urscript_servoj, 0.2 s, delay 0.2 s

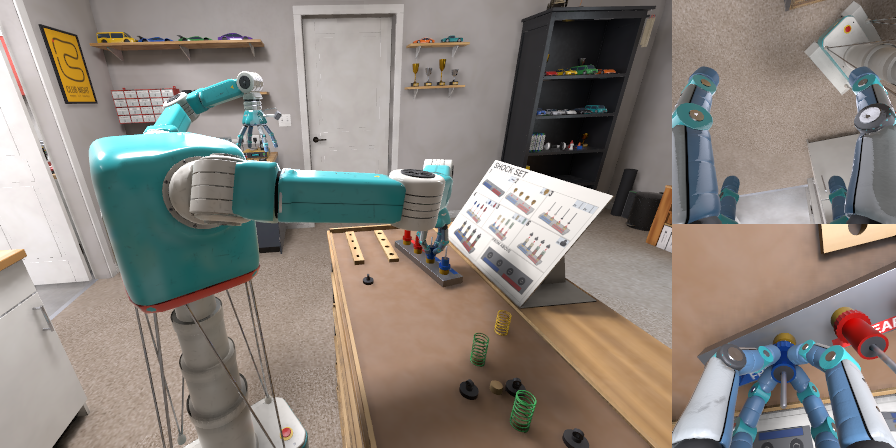R joints 72 48 -65 68 -97 88 -147, 570 -303 933, 0 -1 -100, 100 1 0, 13, tips 0 -14 122, 13 0 122, 0 13 122, -14 0 122. L joints 97 86 -65 113 -63 103 -37, 368 329 1179, -1 0 -100, 0 -100 0, 126, tips 0 73 123, 73 0 123, 0 -73 123, -73 0 123. Torso joints 469. Base. Camera -101 -763 1327, 55 74 -37, 79 -61 -4
servoj([1.2508, 0.8445, -1.1376, 1.1889, -1.6854, 1.5326, -2.5722]) # right
rq_move(228) # right
set_thumb([0.000, -0.014, 0.122]) # right
set_index([0.013, 0.000, 0.122]) # right
set_middle([0.000, 0.013, 0.122]) # right
set_ring([-0.014, 0.000, 0.122]) # right
servoj([1.6859, 1.4955, -1.1368, 1.9805, -1.0976, 1.8036, -0.6401]) # left
rq_move(0) # left
set_thumb([0.000, 0.073, 0.123]) # left
set_index([0.073, 0.000, 0.123]) # left
set_middle([0.000, -0.073, 0.123]) # left
set_ring([-0.073, 0.000, 0.123]) # left
set_torso([0.469])
set_base([0.000, 0.000, 0.0000])

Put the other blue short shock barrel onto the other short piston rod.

servoj([1.2538, 0.8484, -1.1365, 1.1964, -1.6835, 1.5370, -2.5674]) # right
rq_move(255) # right
set_thumb([0.000, -0.003, 0.116]) # right
set_index([-0.003, 0.001, 0.113]) # right
set_middle([0.000, -0.004, 0.113]) # right
set_ring([0.002, 0.001, 0.114]) # right
